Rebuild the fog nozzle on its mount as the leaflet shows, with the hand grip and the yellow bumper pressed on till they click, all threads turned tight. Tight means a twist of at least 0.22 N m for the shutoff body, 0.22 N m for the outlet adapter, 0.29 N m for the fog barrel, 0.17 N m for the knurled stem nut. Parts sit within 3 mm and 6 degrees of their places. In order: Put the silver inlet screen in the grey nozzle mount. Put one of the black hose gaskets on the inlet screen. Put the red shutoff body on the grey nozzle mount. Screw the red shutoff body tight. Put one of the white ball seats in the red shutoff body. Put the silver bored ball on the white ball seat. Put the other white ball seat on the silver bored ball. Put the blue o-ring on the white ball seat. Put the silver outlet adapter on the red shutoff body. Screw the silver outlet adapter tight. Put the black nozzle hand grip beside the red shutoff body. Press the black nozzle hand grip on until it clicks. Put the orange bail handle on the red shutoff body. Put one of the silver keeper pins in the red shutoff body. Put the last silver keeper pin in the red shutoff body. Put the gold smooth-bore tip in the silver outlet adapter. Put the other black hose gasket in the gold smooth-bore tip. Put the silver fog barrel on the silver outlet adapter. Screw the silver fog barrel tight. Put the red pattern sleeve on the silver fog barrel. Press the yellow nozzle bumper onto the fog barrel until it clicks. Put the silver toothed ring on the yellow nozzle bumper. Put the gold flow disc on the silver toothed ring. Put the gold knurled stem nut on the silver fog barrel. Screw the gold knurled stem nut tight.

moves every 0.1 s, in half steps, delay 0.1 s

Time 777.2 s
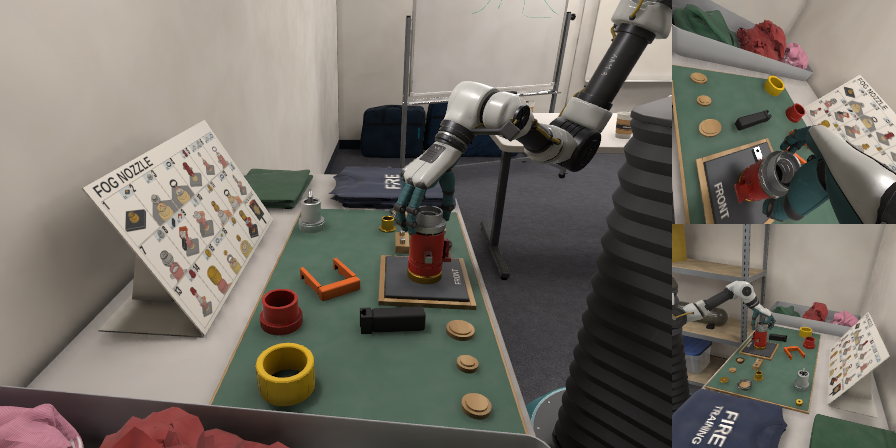C525 R540586441500600501427501432072t515503624i524590625m506590625r490541566l479539558e621563496

R503494497498390500500
R502496498498386498500
R502496498498384498500t500510500i500490500m500489500
R502496498498384498500t500507500i500497500m500496499
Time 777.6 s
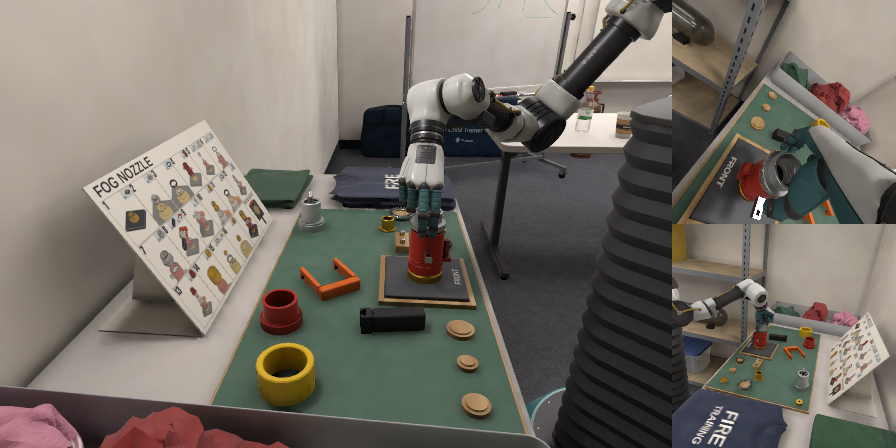C525 R540586441500600501497501400067t515505625i524587626m506588626r490541566l479539559e606554501

R502494498498406500500t500502500i500498500m500498500
Rt499500500i500499500m500499500
R504494499500490500500t500515499i499491500m500491499r500500499l500500499
R506496501500508498500t501529496i499485499m500485497r500500497l501500497
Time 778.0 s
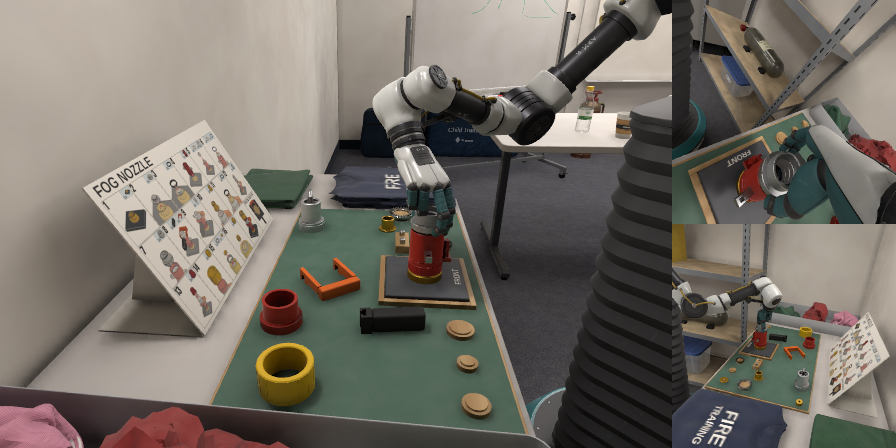C525 R540586440500600500537500407059t515509625i524582626m506582625r490541566l479539559e599550494

R504496501500528500500t503538492i499483497m500483496
R502496500500568500500t504536492r500500497l501501497
R502498498500602500500t505538491i498481496m499481495r500500497l501501498
R502496498500614500500t505537491i498481497l500500498
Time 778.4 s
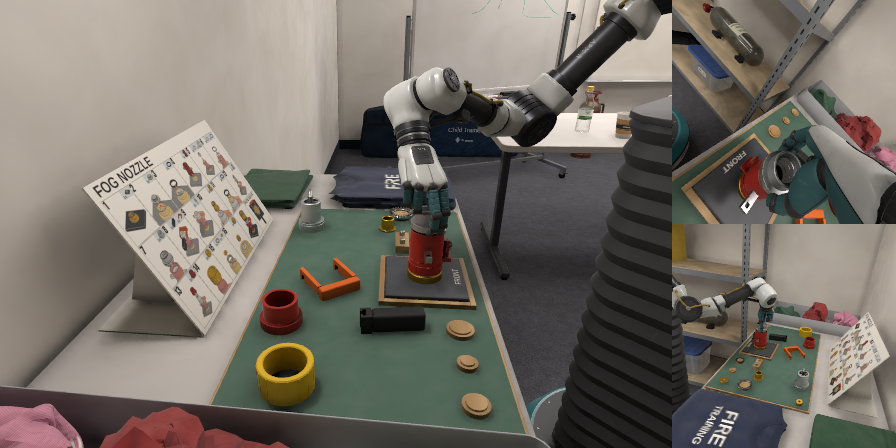C525 R540586441500600500497500400055t514511624i524581625m507581625r490541562l479540555e606554502

R502496498500616500500t505534492i498482497m499483496r500500497l500500498
R500496498500616502500t505530494i498485498m500485497l500500498
R500496498500612502500t504524497i498488499m500488498r500500497l500501498
R500496500502614500500t503520497i499490499m500490498l500501498
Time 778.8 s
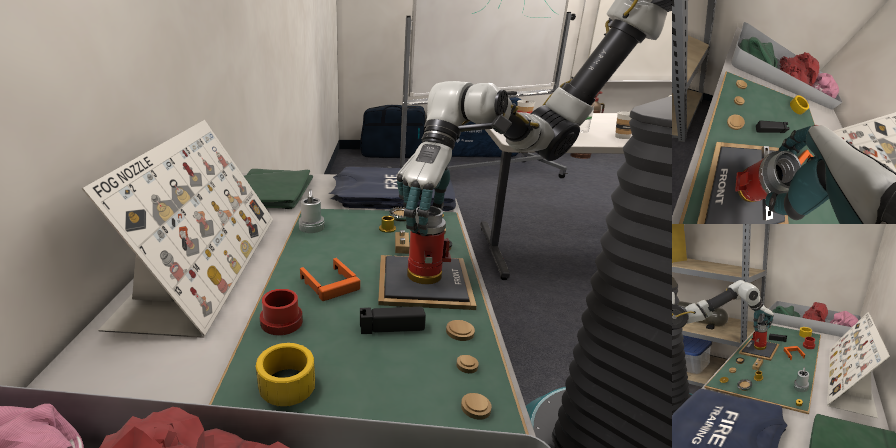C525 R540586441500600499426500433055t515511624i524581625m506581625r491541559l479540553e621563497

R500496500502612500500t502516499i499492500m500492499r499501498
R500498500502614500500t502516498i499491499l500501499
R502498500502616500500t502521497i499489499m500490498
R502498500502618500500t502531494i499485498m500486497r500501499
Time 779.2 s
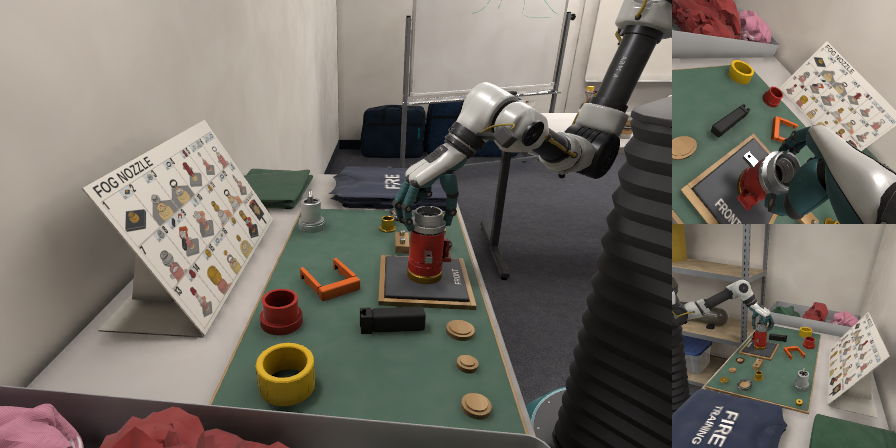C525 R540586441500600499400500506056t516510624i524581625m506580625r490541557l478541551e630566476

R502498500502616500500t503537492i498482497m500483496
R502496500502616498500r500501499
R502496500502604498500t502524497i499489499m499489498
R502496500504560499500t500506500i500498500m500498500
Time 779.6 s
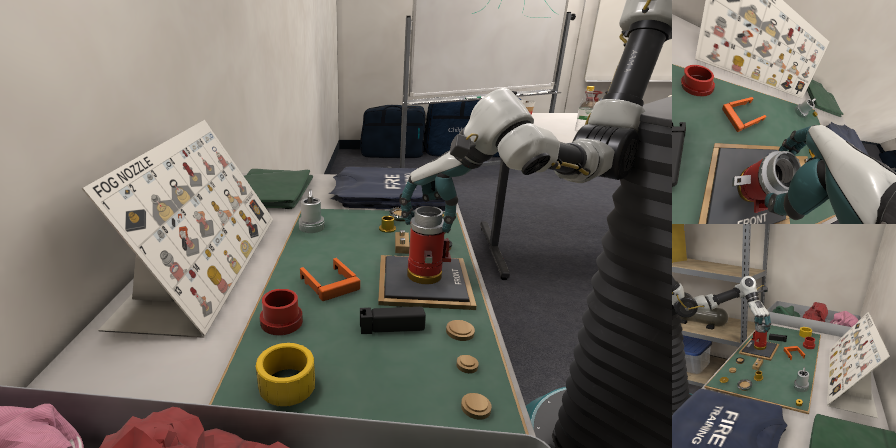C525 R540586441500600499433501574055t515510625i524580625m506580625r490542556l478541551e625559461

R502496500502518500500t500499500i500502500m500502500r500499500
R502496500500496500500t501497500i500504500m500504500
R502496500500478500500t501495500i500508500m500508500r500499501l500500501
R502498498500440498500t501494500i500508500m500508500r500500503l500500503
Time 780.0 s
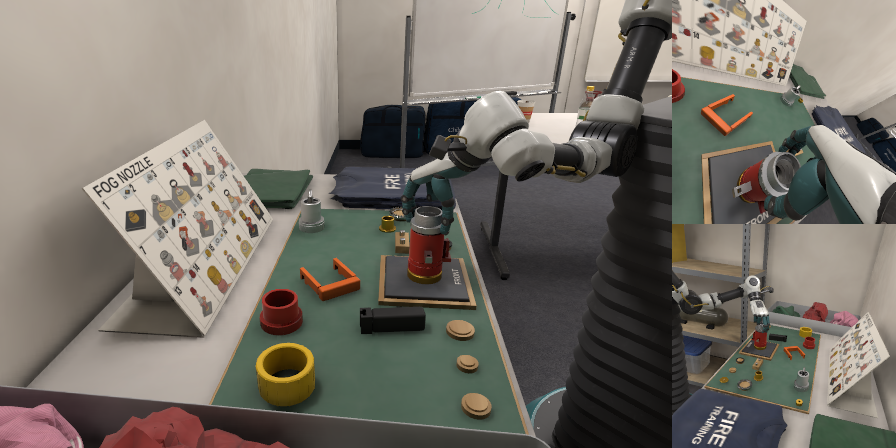C525 R540586441500600500435500576064t515506625i524585626m506584625r490541557l478541551e624559460

R502498498500406500500t500496500i500505500r500499504l500499503
R502496498500388500500t500499500r500499507l501498505
R502494498500384502500t500502500
R502496498500384502500r500500504l500500503
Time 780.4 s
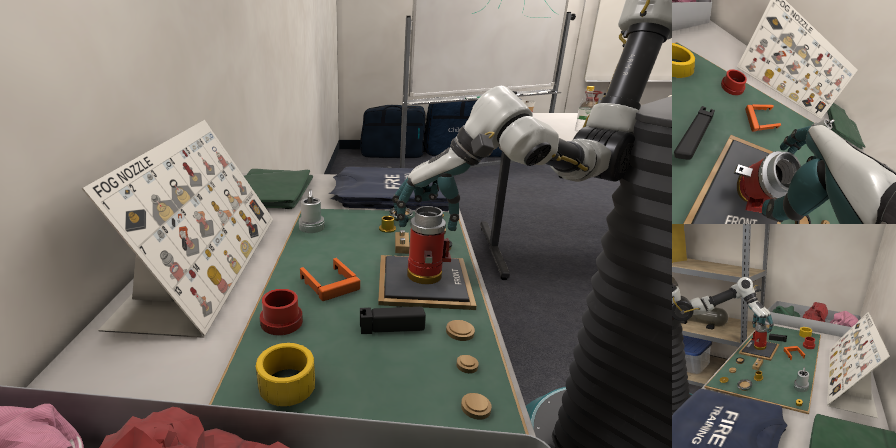C525 R540586441501600500401501515072t515503625i524590626m506590625r490540563l479539557e630565473

R502496498500382502500r500500502l500500502
R503496497500384500500l500500502
R503496497498388500500r500500501
R505498497498388498500
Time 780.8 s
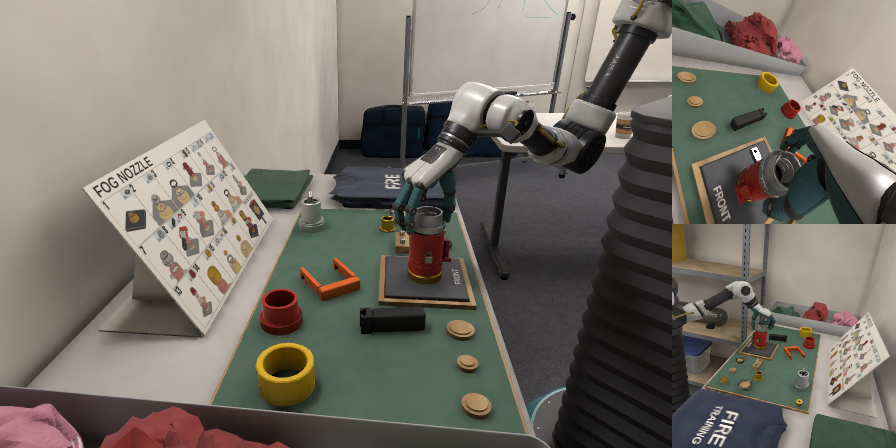C525 R540586441500600501421500439071t515504625i524590626m506590625r490540566l478539559e623564494

R505496497498388498500
R502496498498386500500
R502496498498386500500t500505500i500495500m500494500
R502496500498384498500t500503500i500499500m500498500
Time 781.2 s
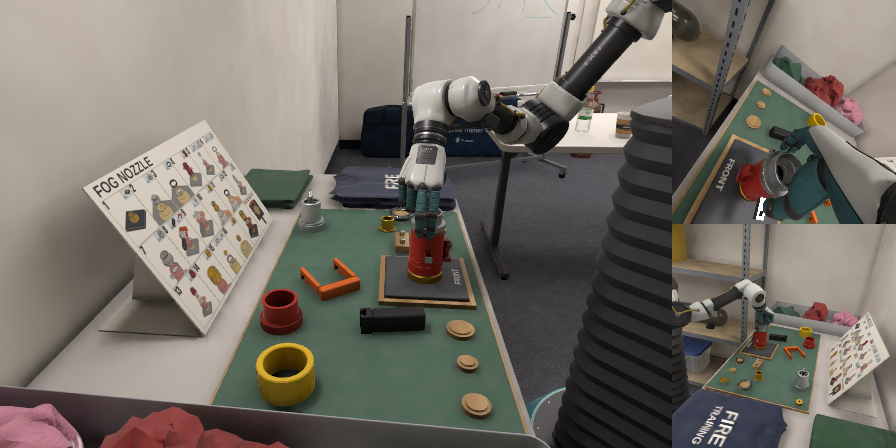C525 R540586441499600501488501401069t515505625i524589626m506589625r490540566l478539559e608555503

R502494498498390498500t500514500i499493500m500493499r500500498l501500499
R502492498498432498500t500504500i500495500m500495500r500500501l500500501
R504494499500478498500t500498500r500500501
R504496499500504500500t499500500i501500500m500500501r500500501
